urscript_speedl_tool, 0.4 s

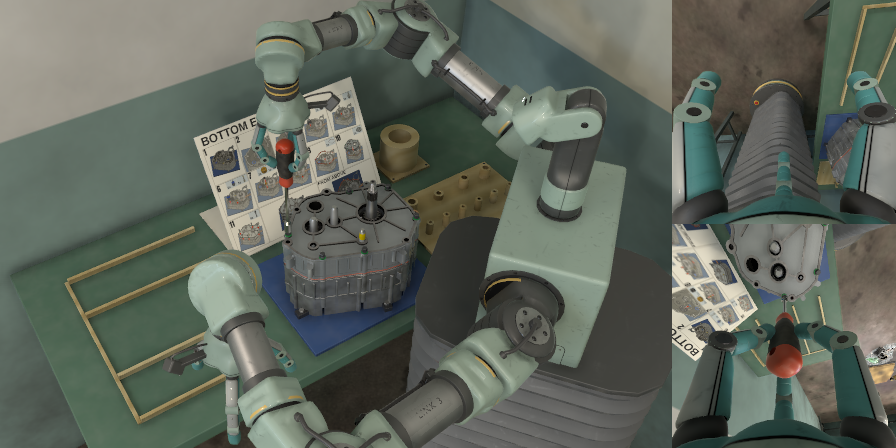R -90 914 1097, 0 100 0, -31 0 -95, 27, tips 0 -20 146, 19 11 146, -20 11 146. L -140 983 646, 0 100 1, -85 0 52, 142, tips 0 82 146, 71 -41 147, -71 -41 147. Base. Camera 1295, 0 70 71, 100 0 0

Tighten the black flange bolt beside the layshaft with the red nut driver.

speedl(in_tool([0.001, 0.000, 0.007, 0.00, 0.00, -0.10]), a=5) # right
rq_move(234) # right
set_thumb([0.000, 0.000, 0.000]) # right
set_index([0.000, 0.000, 0.000]) # right
set_middle([0.000, 0.000, 0.000]) # right
speedl(in_tool([0.000, 0.000, 0.000, 0.00, 0.00, 0.00]), a=5) # left
rq_move(0) # left
set_thumb([0.000, 0.000, 0.000]) # left
set_index([0.000, 0.000, 0.000]) # left
set_middle([0.000, 0.000, 0.000]) # left
set_base([0.000, 0.000, 0.000])
